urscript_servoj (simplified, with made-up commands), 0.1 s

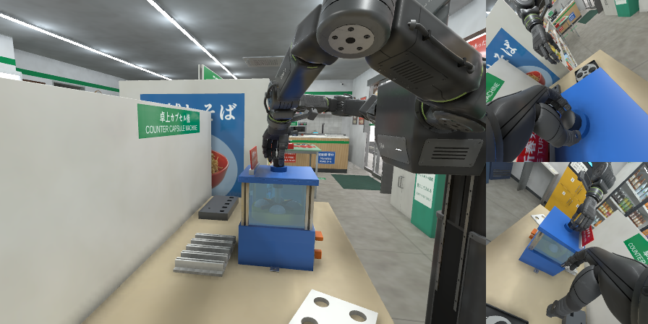R joints 126 78 -121 118 122 -61 -43, 413 -252 1053, 1 0 -100, 26 97 0, 70, tips 13 -2 104, 20 80 105, 5 80 105, -9 34 56, -18 33 50. L joints 116 34 -115 117 108 -35 -4, 423 -2 1037, 0 0 -100, -21 98 0, 37, tips 12 -14 104, 18 -64 105, 3 -64 105, -10 -65 102, -23 -66 91. Torso joints 729. Base. Camera 412 766 1142, 15 -98 -14, -99 -15 1
right: servoj([2.1917, 1.3654, -2.1171, 2.0675, 2.1252, -1.0599, -0.7521])
right: rq_move(33)
right: set_thumb([0.013, -0.002, 0.104])
right: set_index([0.020, 0.080, 0.105])
right: set_middle([0.005, 0.080, 0.105])
right: set_ring([-0.009, 0.034, 0.056])
right: set_little([-0.018, 0.033, 0.050])
left: servoj([2.0272, 0.5947, -2.0103, 2.0396, 1.8911, -0.6130, -0.0755])
left: rq_move(138)
left: set_thumb([0.012, -0.014, 0.104])
left: set_index([0.018, -0.064, 0.105])
left: set_middle([0.003, -0.064, 0.105])
left: set_ring([-0.010, -0.065, 0.102])
left: set_little([-0.023, -0.066, 0.091])
set_torso([0.729])
set_base([0.000, 0.000, 0.0000])

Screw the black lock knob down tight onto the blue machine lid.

right: set_index([0.020, 0.081, 0.105])
right: set_ring([-0.009, 0.034, 0.055])
left: servoj([2.0277, 0.5943, -2.0107, 2.0411, 1.8900, -0.6125, -0.0735])
left: rq_move(152)
left: set_thumb([0.012, -0.017, 0.104])
left: set_index([0.018, -0.061, 0.105])
left: set_middle([0.003, -0.061, 0.105])
left: set_ring([-0.010, -0.063, 0.102])
left: set_little([-0.023, -0.062, 0.091])
set_base([0.000, 0.000, 0.0005])
